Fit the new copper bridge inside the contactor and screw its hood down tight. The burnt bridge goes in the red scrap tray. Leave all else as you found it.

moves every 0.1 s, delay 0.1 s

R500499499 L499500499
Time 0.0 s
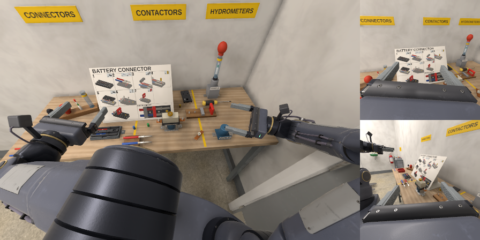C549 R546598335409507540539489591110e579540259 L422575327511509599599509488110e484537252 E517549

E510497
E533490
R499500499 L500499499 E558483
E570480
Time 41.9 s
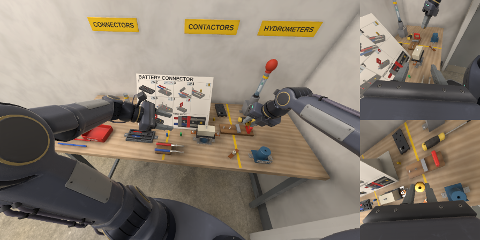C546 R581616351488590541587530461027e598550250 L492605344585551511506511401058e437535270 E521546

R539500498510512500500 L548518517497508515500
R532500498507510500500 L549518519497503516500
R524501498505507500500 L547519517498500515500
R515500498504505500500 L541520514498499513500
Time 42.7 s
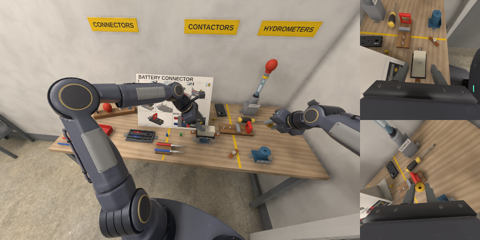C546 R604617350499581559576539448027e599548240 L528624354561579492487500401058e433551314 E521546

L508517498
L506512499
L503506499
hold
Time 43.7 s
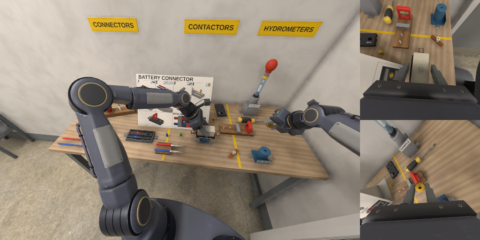C546 R603617350499581559576539448027e599548240 L533632354560579492488500401058e437554319 E521546

R499499499 L499499499
hold
hold
L499499499500500500473
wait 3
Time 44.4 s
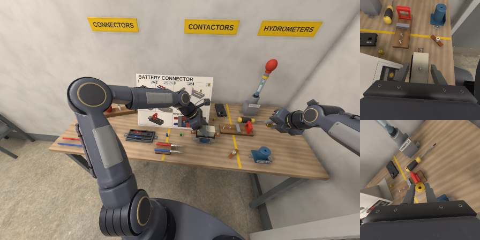C546 R603617350499581559576539448027e599548240 L533632354560579492488500401053e437554319 E521546

hold
hold
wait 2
L500491499
L500482499
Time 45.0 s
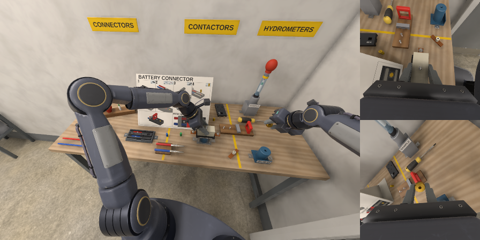C546 R603617350499581559576539448027e599548240 L533632354560579492488500401040e437554319 E521546

L500471499
L500465499e498493489
L499466497e497493489
L498473495500498500500
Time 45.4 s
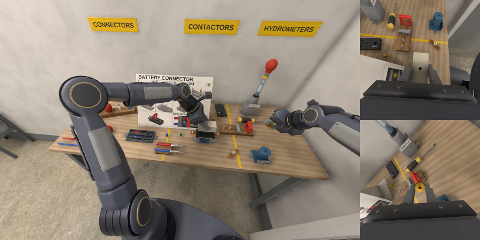C546 R603617350499581559576539448027e599548240 L533621354560579492488500401040e437551314 E521546

L497486489500495500500
L495501483500492500500
L493517477500489500500
L492529473500487500500
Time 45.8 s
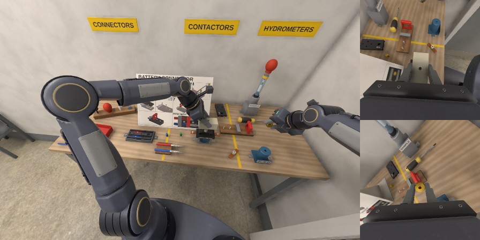C546 R603617350499581559576539448027e599548240 L532615350560580497495500400040e435546307 E521546

L492536473501487500500
L491539475500488500500
L493538479500490500500
L495536484500493500500
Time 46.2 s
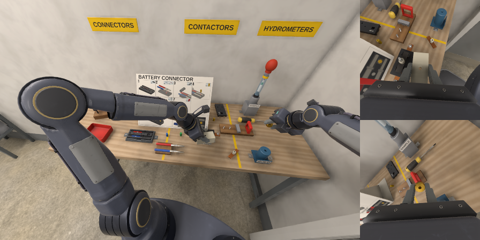C546 R603617350499581559576539448027e599548240 L528630339560580509514500401040e435543300 E521546

L497531490500496500500
L497526495500498500500
L498518498500499500500
L499512499
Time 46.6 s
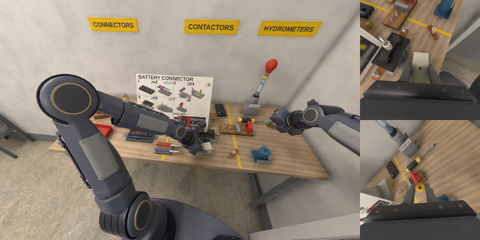C546 R603617350499581559576539448027e599548240 L527644334559580513521500402040e439544304 E521546

L500506499
hold
hold
L499500499500500500511
hold
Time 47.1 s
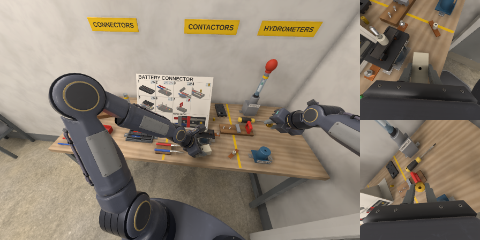C546 R603617350499581559576539448027e599548240 L527647334559580513522500402040e440545307 E521546

hold
hold
L499498499
L497491499
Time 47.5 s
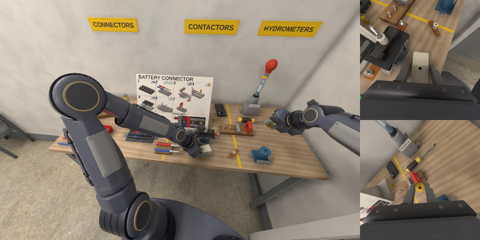C546 R603617350499581559576539448027e599548240 L527647334559580513522500402051e440545307 E521546

L494482499
R499499499 L493473502501499500500
L493467507500497500500e486493476
L497463518500494499500e490494479
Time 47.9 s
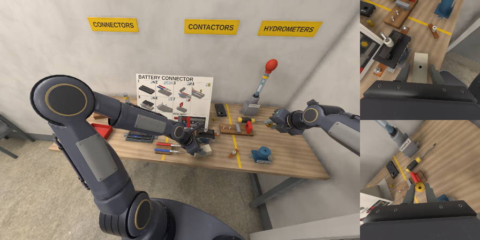C546 R603617350499581559576539448027e599548240 L525641334559580514522500403051e436543301 E521546

L500461528500491499500e498495485
L505467530500490500500e503497495
L507475529501491500500
L509491524500494499500
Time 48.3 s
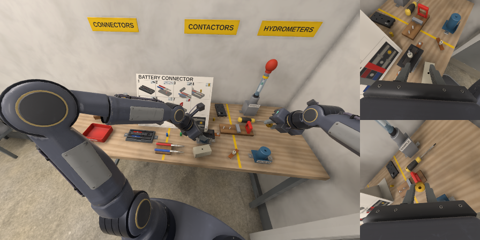C546 R603617350499581559576539448027e599548240 L525625345557579521534500406051e434540294 E521546

L510504518500496499500
L511515511
L511519506501499500500e517503516
L508517503e516501511
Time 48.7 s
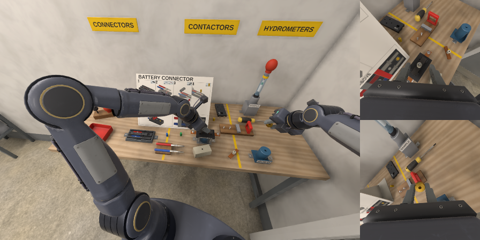C546 R603617350499581559576539448027e599548240 L530626353556579524540500408051e439542301 E521546

L506512502e512501508
L502506501
hold
hold
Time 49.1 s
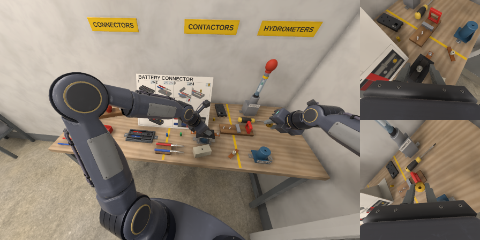C546 R603617350499581559576539448027e599548240 L532631354556579525540500409051e444543304 E521546

hold
L499499500500500500460
L499499501500500500460
L499499500500500500460
L499499499500500500460
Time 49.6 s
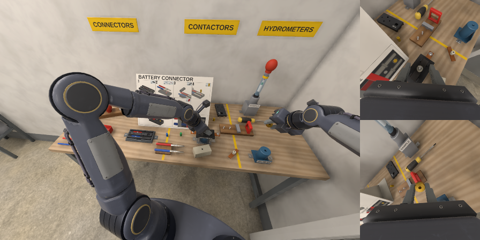C546 R603617350499581559576539448027e599548240 L532631355556579525540500409043e444543304 E521546

L500499499500500500472
hold
hold
hold
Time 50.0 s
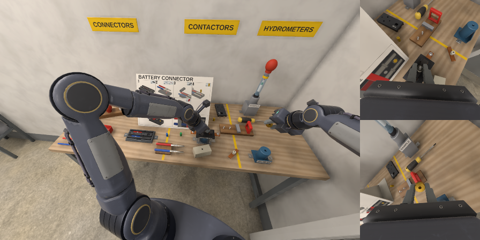C546 R603617350499581559576539448027e599548240 L532631355556579525540500409015e444543304 E521546

hold
hold
L499491499
L499481499
L499469499
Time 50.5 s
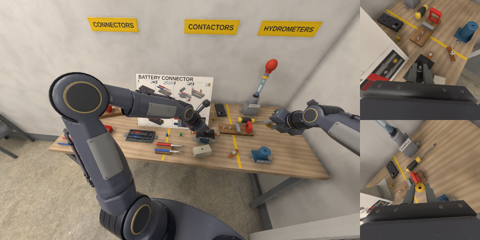C546 R603617350499581559576539448027e599548240 L532630355556579525541500409014e443542303 E521546

L498461500
L492461500500499500500
L483466500500497500500
L468477501500494500500
